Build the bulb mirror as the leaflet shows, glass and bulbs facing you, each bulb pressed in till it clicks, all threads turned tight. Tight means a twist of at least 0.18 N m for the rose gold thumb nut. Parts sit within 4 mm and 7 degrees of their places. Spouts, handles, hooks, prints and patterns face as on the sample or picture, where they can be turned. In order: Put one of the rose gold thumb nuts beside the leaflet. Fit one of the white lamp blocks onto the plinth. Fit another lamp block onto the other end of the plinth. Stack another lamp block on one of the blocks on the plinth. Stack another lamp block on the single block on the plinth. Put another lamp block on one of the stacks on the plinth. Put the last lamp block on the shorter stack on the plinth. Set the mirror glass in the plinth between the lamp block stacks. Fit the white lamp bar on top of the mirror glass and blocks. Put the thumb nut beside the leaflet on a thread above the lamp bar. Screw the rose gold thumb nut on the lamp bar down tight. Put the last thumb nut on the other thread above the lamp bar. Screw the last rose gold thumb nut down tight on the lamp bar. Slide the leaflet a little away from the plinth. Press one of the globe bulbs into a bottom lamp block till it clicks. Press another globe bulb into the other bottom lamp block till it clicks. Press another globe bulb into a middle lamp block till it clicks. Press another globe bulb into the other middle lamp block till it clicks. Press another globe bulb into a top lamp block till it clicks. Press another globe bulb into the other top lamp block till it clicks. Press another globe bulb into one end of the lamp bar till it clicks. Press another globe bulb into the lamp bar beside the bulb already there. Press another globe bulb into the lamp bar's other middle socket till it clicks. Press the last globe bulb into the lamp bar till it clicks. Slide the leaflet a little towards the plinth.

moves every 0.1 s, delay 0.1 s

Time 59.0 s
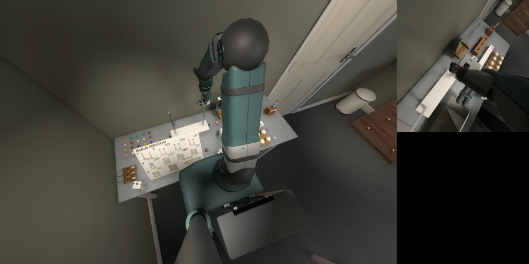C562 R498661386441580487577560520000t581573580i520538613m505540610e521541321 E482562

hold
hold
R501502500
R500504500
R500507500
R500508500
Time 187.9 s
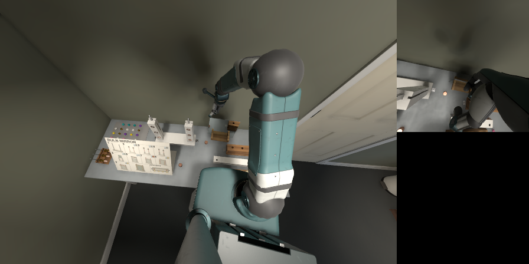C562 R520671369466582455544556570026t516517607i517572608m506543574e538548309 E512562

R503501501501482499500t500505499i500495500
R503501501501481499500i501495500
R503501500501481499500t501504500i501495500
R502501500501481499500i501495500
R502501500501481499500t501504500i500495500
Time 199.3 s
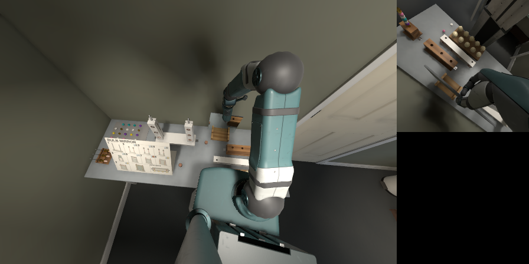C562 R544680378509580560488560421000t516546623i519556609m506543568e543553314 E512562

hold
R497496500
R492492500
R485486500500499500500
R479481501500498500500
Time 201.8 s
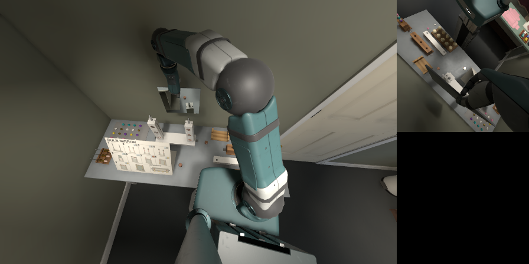C562 R472619376501580560499560420000t516546623i519557610m506543568e519544296 E512562

R467472490
R468474488501501500500
R469480484501504501500
R472489482501507500500
R483502487500506500500
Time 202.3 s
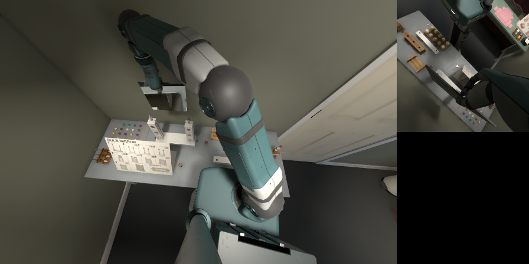C562 R455607369503580560495560420000t516546623i519557610m506543568e511548295 E512562

R494514494500503500500
R500521498
R501522499
R501522499
R500521499
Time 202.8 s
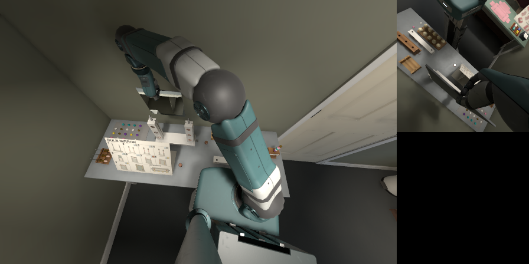C562 R451616367506580560492560420000t516546623i519557610m506543568e509549295 E512562

R501517499
R501511499
R501504499
hold
hold
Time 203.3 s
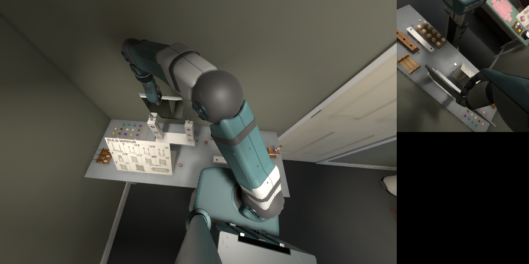C562 R452624367506580560492560420000t516546623i519557610m506543568e508550296 E512562

hold
hold
hold
hold
hold
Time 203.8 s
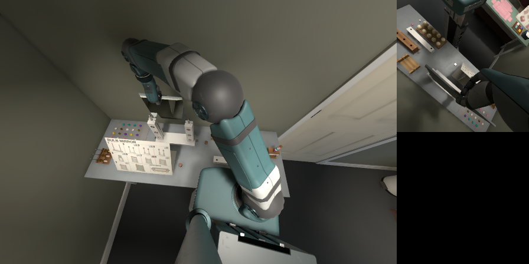C562 R452624367506580560492560420000t516546623i519557610m506543568e508550296 E512562

hold
R501498499
hold
hold
hold
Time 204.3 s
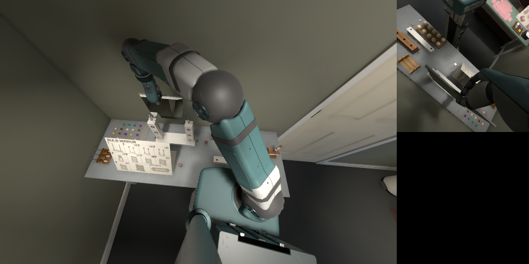C562 R452623367506580560492560420000t516546623i519557610m506543568e508550296 E512562

R502498497
R503498494
R504498492
R504499492
R502499494
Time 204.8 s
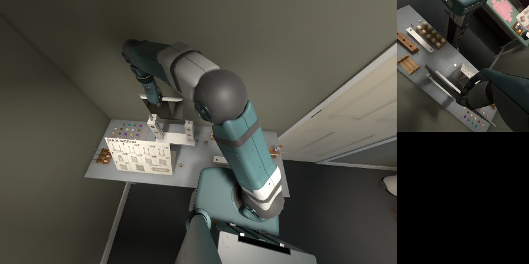C562 R453624364506580560492560420000t516546623i519557610m506543568e510548294 E512562

hold
hold
hold
hold
R501498499
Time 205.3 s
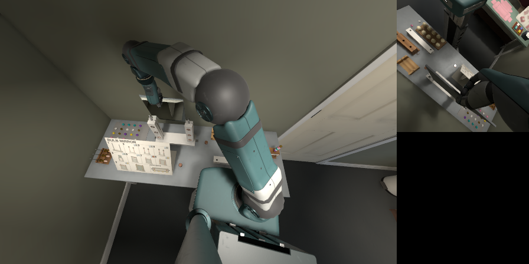C562 R453624364506580560492560420000t516546623i519557610m506543568e510548293 E512562

hold
hold
R501501499501500501500
R501504499
R501506499
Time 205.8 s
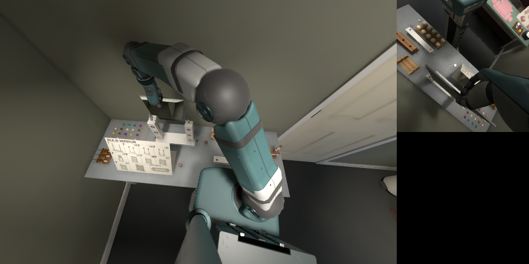C562 R453624364506580560492560421000t516546623i519557610m506543568e510547293 E512562

R501507499
R500507499
R500506499
R500505499
R501505499
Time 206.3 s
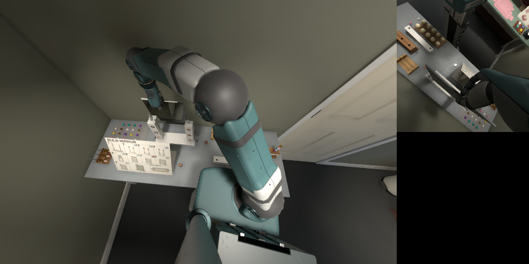C562 R453629364506580560492560421000t516546623i519557610m506543568e509548294 E512562

R501505499
R500504500
R500502500
R499502500
hold
hold
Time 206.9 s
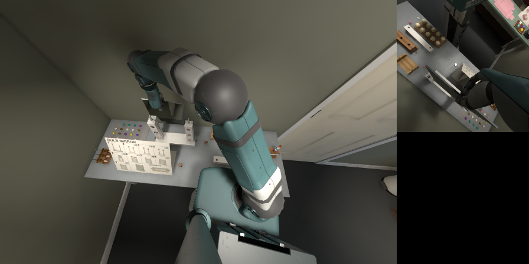C562 R453630363505580560492561421000t517546623i519557609m506543568e509548294 E512562

R499502504500501500500
R498504507
R497505510
R495506512500501500500
R494507513
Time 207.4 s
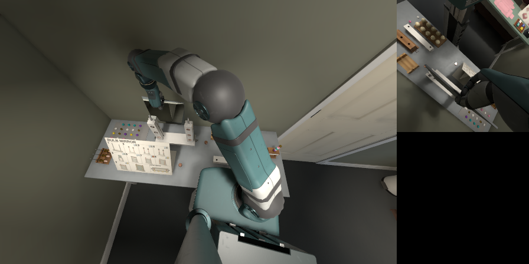C562 R452631366506579561491561421000t519546623i519556609m506543568e508549296 E512562

R494507513500501499500
R495507511
R495507509500501500500
R495507506500501500500
hold
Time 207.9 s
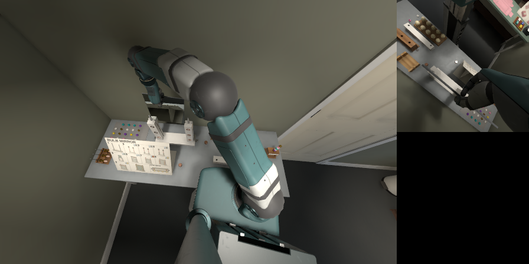C562 R451631371507579560489561421000t520545623i519555607m506543568e506553299 E512562

hold
R496503502
R496499502
R496495502
R498490501
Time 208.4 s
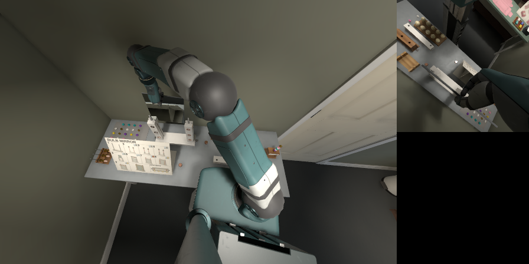C562 R451630371507580560489561421000t519545623i519556608m506543568e506553299 E512562

R500486500
R501484500
R501486499
R500489499
R500493499
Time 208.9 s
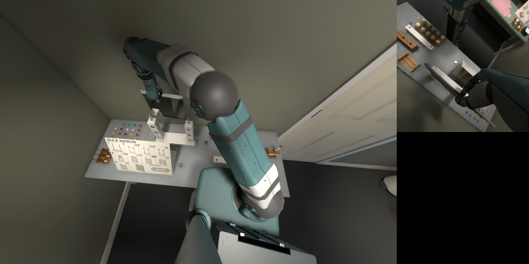C562 R451624371507580560489561421000t518546623i519557610m506543568e507553299 E512562

hold
hold
hold
hold
hold
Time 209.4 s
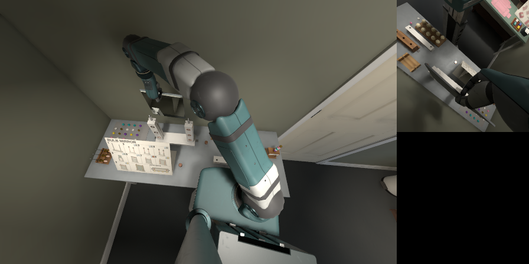C562 R451623371508580560489561421000t518547623i519558610m506543568e507552298 E512562

hold
R501498497500499500500
R501499494
R502499491500499500500
R503499490500498500500
